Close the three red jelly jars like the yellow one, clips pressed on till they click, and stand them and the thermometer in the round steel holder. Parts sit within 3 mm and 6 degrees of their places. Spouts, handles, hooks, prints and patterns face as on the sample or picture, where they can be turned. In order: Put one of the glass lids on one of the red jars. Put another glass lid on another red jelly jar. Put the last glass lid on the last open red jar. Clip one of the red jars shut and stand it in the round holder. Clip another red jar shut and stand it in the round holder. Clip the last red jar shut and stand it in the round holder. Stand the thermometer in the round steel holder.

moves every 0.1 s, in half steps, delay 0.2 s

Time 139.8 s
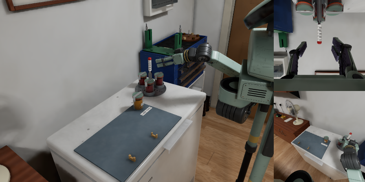C530 R533611531425534556440500420074e653642500

done
